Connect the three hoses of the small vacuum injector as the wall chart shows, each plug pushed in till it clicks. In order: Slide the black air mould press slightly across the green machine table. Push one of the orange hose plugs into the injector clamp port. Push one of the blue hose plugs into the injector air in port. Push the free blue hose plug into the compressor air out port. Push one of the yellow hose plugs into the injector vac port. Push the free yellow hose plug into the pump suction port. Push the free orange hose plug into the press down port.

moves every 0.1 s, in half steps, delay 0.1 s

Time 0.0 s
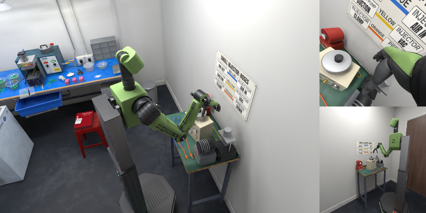C540 R570746515500600501586500551096t515488623i521606624m504606625r487607622e515756478

hold
R505504503501504504500
R514512509502510510500
R526520517503516516500
R535526521502520520500
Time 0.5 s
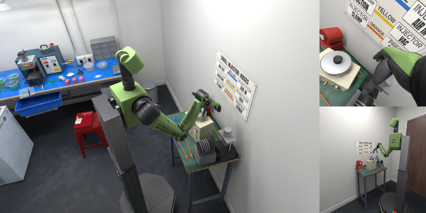C540 R572748517495600502588504547096t515488623i521606624m504606625r487607622e515755478

R538530525502522520500
R538532525502524520500
R536532523502526520500
R536530523502526520500
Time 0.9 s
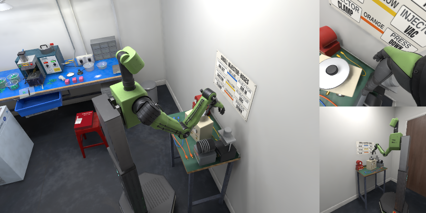C540 R579754522480598505593518532096t515488623i521606624m504606625r487607622e520751481

R529526522502522518500
R524520517501516512500
R514512509501510506500
hold
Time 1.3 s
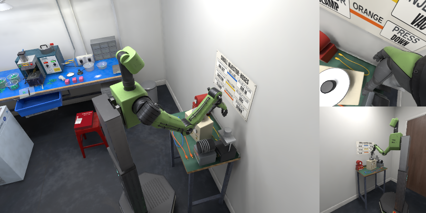C540 R585759527469595510594529518096t515488623i521606624m504606625r487607622e525747483

R500500500500502500500
hold
hold
hold
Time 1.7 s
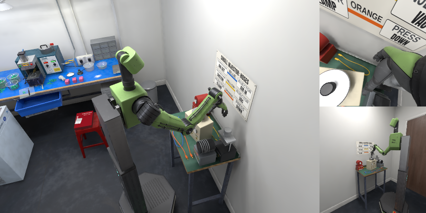C540 R585759527469594510594529517096t515488623i521606624m504606625r487607622e525746483

hold
R501500496500500498500
R509500476496498493500
R518502449493496485500
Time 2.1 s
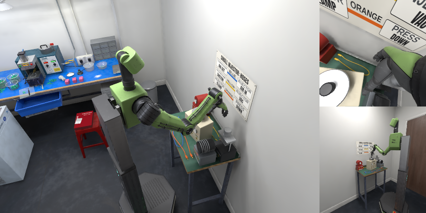C540 R585760526470595510594528517096t515488623i521606624m504606625r487607622e525746483

R529504422489494478500
R533508405486494474500
R534508399484494471500
R533506403482494471500
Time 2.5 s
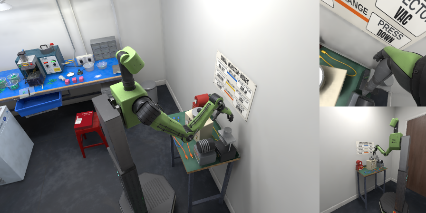C540 R592761509486599501597514519096t515488623i521606624m504606625r487607622e525751472

R527504423485494477500
R519504447488496484500
R510502471494498491500
hold
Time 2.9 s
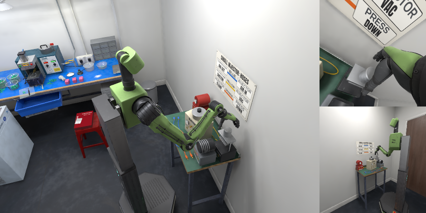C540 R598762493502600491598500522096t515488623i521606624m504606625r487607622e524754457

hold
hold
hold
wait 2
R502526500
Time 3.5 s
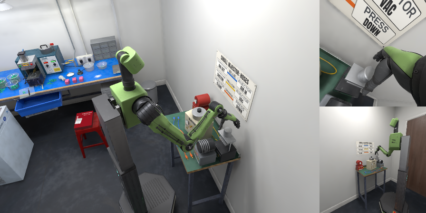C540 R598762493502600490598500522096t515488623i521606624m504606625r487607622e524754457

R503552497
R503564495
R503558495
R501552496
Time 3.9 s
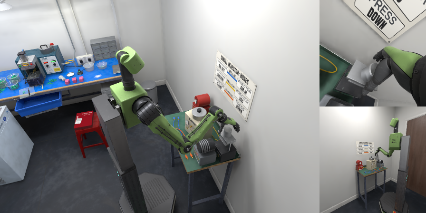C540 R599772493502600490598500522096t515488623i521606624m504606625r487607622e521757455

R499546496502500500500
R499540496
R499536496
R500522498
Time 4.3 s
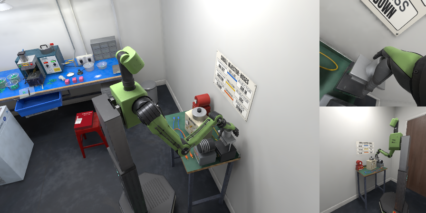C540 R599782492502600491598500522096t515488623i521606624m504606625r487607622e517759453

hold
R504508499i500495501m500495500r500495500
hold
Ri500494501m500495500r500495500
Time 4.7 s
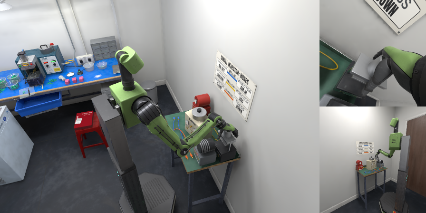C540 R599783492503600491597499522096t516487623i521602625m504604625r488604622e516760452

Ri500495500m500495500r500495500
Ri500495500m500495500r500495500
Ri500496500m500495500r500495500
Ri500495500m500495500r500495500
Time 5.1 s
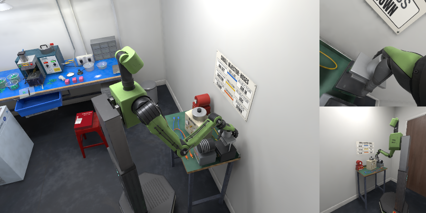C540 R599783491504599491597498522095t517486623i521595625m504597625r488597622e516760451

Ri500495500m500495500r500495500
Ri500501500m500495500r500495500
Rm500495500r500495500
Rm500495500r500495500
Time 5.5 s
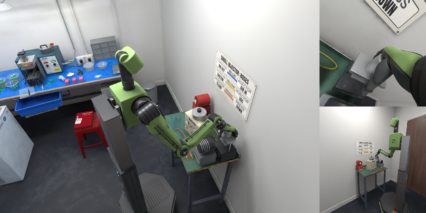C540 R599783491504600491597498522090t516486623i521593626m504591625r488591622e515760451

Rm500495500r500501500
Rt500512503i500495500m500498500r500499500
Rt501533505i500483500m500493499r500496500
Rt502551502i499473499m500486498r500493500
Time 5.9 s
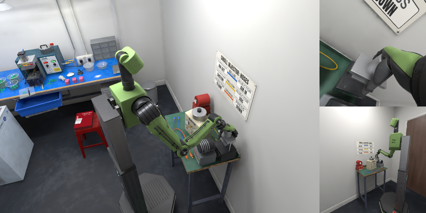C540 R599783491504600492597498522083t515492624i521591626m504589625r487591622e515760451

Rt502547498i499475498m500481497r501489500
Rr501489500
Rt501537496m501482497
hold
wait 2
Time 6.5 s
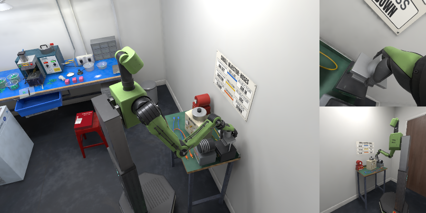C540 R598783491506600492597497523065t516508627i521586626m504588625r487590622e515760451

hold
R507502503
R507496505
R507492505
R505488505
R503482503
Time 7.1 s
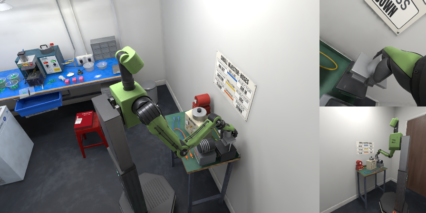C540 R599783491505600491597497523065t516508627i521587626m504588625r487590622e515760451

R505478503499502506500
R507478503495498505500t499536496
R508480500492494502500t501539495m500485498r500493500
R508482498490490500500
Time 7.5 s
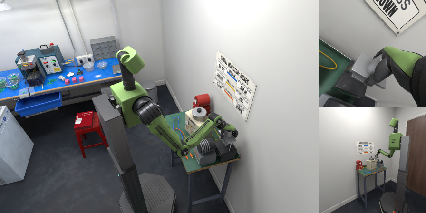C540 R599782491504599489597499525064t518508627i521587626m504588626r488589622e516760451

R509482494490490500500
R513482493490490500500
R515484493489490498500t496540494m500486497r500493499
R515484493489488498500
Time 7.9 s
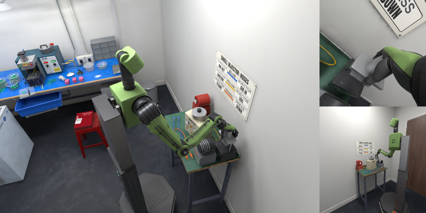C540 R600782489506598483595499532064t523508627i521586626m504587626r488587622e516759451

R516486490489488496500m500488497r500498500
R518486490491488494500t491541495r500503500
R518488490491488494500
R518490490491488494500t489542494m501490498r501500500
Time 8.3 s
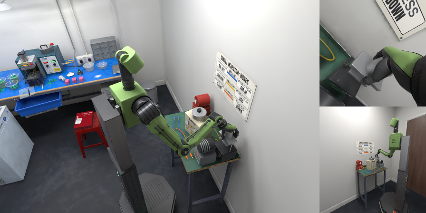C540 R601781488510597477591501540063t527506627i521585626m504585625r487585622e517759451

R520490488491488494500i499479498m501491499r500493500
R522492487490486492500
R522494487490486490500t488543494r500502500
R521496485490486490500t488544494i499481497r500506500
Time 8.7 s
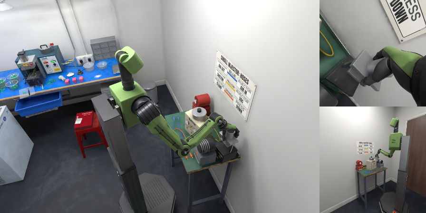C540 R602781486515595471588501548064t526505627i522584627m505584625r487582622e517759450

R521496485490488490500t494543495i499479497m499490498r500505500
R524498487490488490500r500499500
R524498489492486490500t495543495r500493500
R524500487492486490500
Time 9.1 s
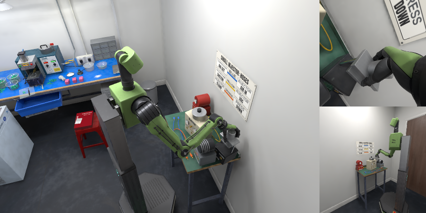C540 R603780484521592466583501556064t526504627i522583626m504583625r488587622e517759449

R524502487491486488500t493543495r500503500
R526504486491486488500
R526504488491486488500
R526504488491486488500r500498500
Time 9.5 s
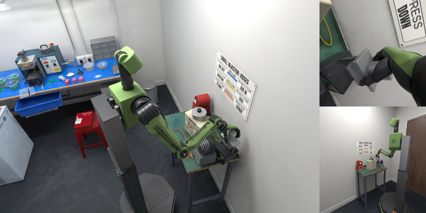C540 R604779482529588462578502563063t529503626i522582626m504581625r488586622e516759447

R526506488491486488500r500493500
R523506493494490489500r500495500
R522506495r500503500
hold
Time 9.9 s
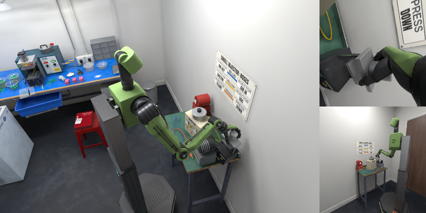C540 R606779480536584459573502568063t531503626i521582626m503580625r488581622e515760445

hold
Rr500500499
Rr500496500
Rr500497500
Rr500502500
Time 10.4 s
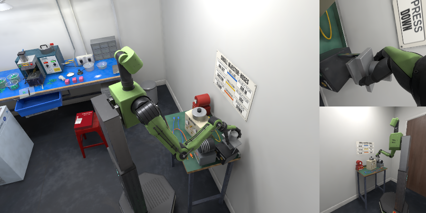C540 R606779480537583459573501568063t531503626i521582626m503580625r488585621e515760444

R519506502
R518506506502496498500
R517506511r500499500
R513506514503498497500r500496500
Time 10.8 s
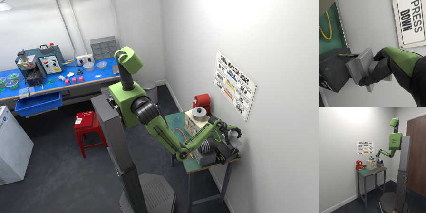C540 R606779480537584459573501569063t531503626i521582626m503580625r488586621e515760445

R512506516504498499500t490544496r500497500
R508506517r500502500
R506506517502496498500t492544496
R504506518503496497500
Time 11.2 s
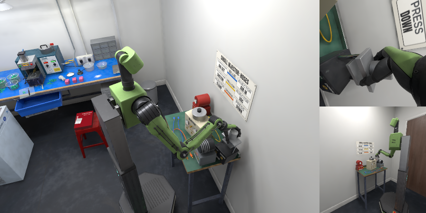C540 R606779483535585461573501569063t528504626i521583626m503581625r488584621e515760447

R504506518503496497500r500499500
R504506518t493543495r500496500
R504504518502494498500
R504502518t494543496r500502500
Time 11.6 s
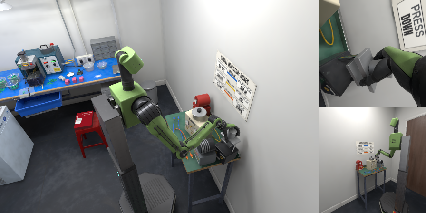C540 R605780485535586462572501570063t529504626i521583626m503581625r488585621e515760448

R506502517502496498500
hold
Rr500499500
Ri499479497r500496500
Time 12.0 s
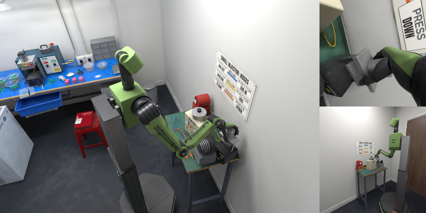C540 R604780487535586463571502571063t530504626i521583626m503581625r488586621e514760450

hold
Rr500502500
hold
hold
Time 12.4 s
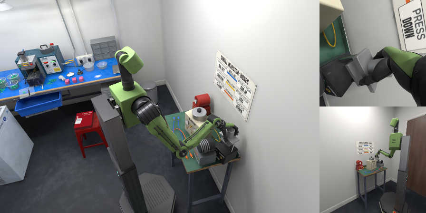C540 R604780487535586463571502571063t530504626i521583626m503581625r488585621e514760450

R508498510502498498500r500499500
R507498515503496497500r500496500
R506498517
R502496520501494496500r500502500
R501496524499490494500
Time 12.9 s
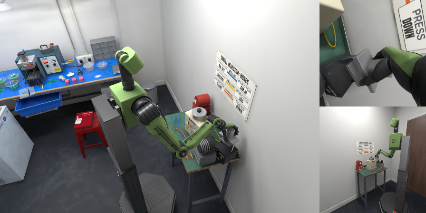C540 R604780487535586463570501571063t529504626i520583626m503581625r488583621e514761450

R498496527498486492500
R500496527498486490500
R501496524496486491500t496544496r500497500
R498494521494488491500t501544496i501480498r500496500
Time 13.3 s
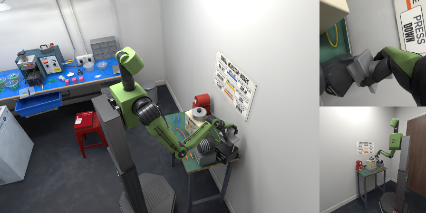C540 R604781489541584464565500576064t524503627i519583626m503581625r487586621e512762450

R497496517494490493500t502544495r500499500
R499496515497494497500r500503500
hold
Rt502545495
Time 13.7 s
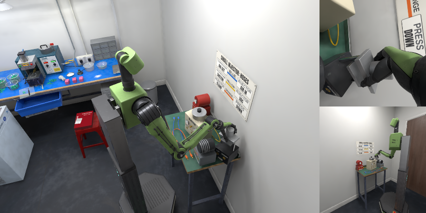C540 R603780490548580464560500580064t525503627i519582626m503581625r487585621e510762450

R503496514r500497500
Rt503545495r500495500
Rm500493499r500498500
Rt503545495r500503500
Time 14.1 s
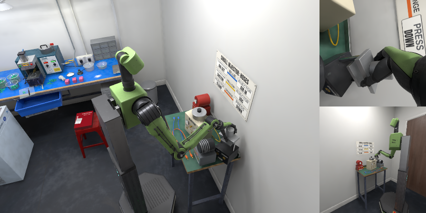C540 R604780490548580464560500580064t526503627i519582626m503581625r488584621e510762450

hold
hold
R503498514499496496500t493545495m502493498r500498500
R505498513496492493500r500496500
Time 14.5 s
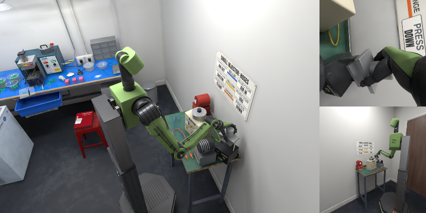C540 R603780490548580464559501580064t526502627i519582626m503581625r487586621e510762450

R504498511494490491500
R506496511494490489500t495545495r500503500
R506498509496492491500
R506498507
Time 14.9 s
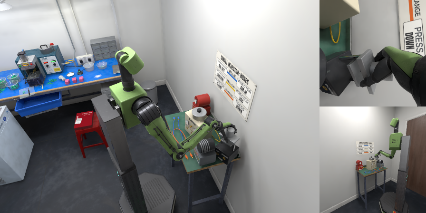C540 R604781489554576464555501583064t527502626i519582626m504580625r487584621e508763448

R504498507499496494500m500494499r500497500
R502498508r500493500
R501500506t491545496r500496500
R502500502499498496500r500504500
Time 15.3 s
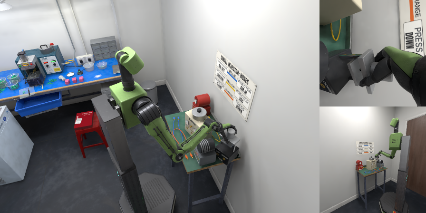C540 R604781487556574463555500584064t528502626i519582626m504580625r487583621e507763446

R504502499
R505504497
R508502500498498498500t489545496r500497500
R510502500r500493500
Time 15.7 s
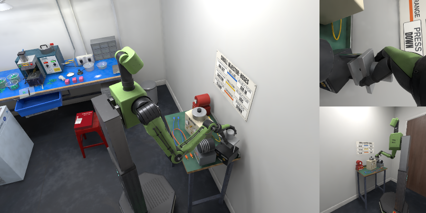C540 R603782486557574464555499584064t529503626i519583626m504581625r487587621e506764444

Ri501479497r500496500
Rr500504500
Rt488543495m500492498
hold
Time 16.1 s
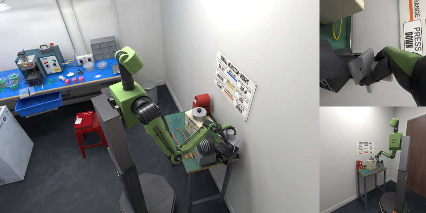C540 R603782486557574463555499584063t529504627i519584626m504581625r487583622e506764443

Rr500497500
R511502504t487542496r500493500
Rr500496500
R512500508498498500500t486542496r500504500
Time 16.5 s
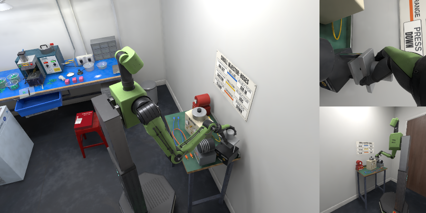C540 R603782486557574463555499583063t529504627i519584626m504582624r487582622e506764443

R511498514
R510496518500498502500
R509494523i502479498r500497500
R507492525500496500500r500493500
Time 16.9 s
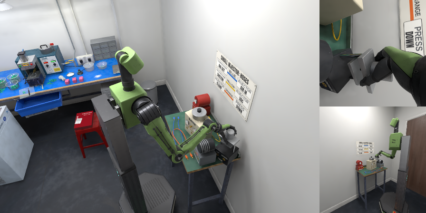C540 R603782486555575463556500583064t527503627i519583626m503581624r487587622e507764445

R506490529500496500500m501493499r500496500
R505490532500496500500t488544495r500504500
R503488532
R500490529497492497500
